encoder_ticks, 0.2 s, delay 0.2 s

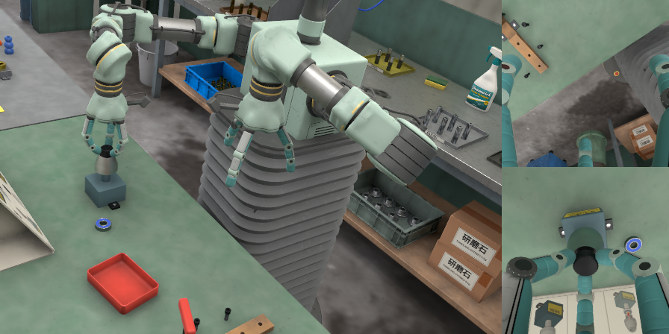R joints 92 22 -84 92 -129 119 155, 513 -73 148, 0 0 -100, 56 83 0, 25, tips 0 -21 147, 19 11 147, -17 9 147. L joints 119 58 -85 121 -111 134 -72, 358 277 300, 0 0 -100, 0 -100 0, 142, tips 0 82 147, 71 -41 147, -71 -41 147. Torso joints 336. Base. Camera 942 969 874, -54 -64 -54, -82 55 18
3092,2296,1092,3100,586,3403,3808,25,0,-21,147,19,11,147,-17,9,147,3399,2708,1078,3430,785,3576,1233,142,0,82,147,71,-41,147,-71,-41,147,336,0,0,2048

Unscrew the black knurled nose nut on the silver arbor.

3147,2299,1008,3100,688,3306,3208,7,0,-5,140,-1,-2,136,1,-1,136,3399,2708,1078,3431,785,3577,1234,142,0,82,147,71,-41,147,-71,-41,147,336,0,0,2048
